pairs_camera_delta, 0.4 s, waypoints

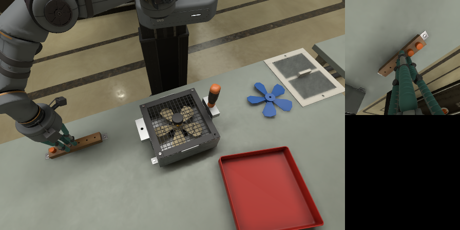R -378 107 713, 4 51 86, -94 31 -14, 20. Base. Camera 687, -4 -50 -86

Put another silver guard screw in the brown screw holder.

position x=+14 y=-28 z=-36 rotation rx=+0.1 ry=+1.5 rz=+2.6
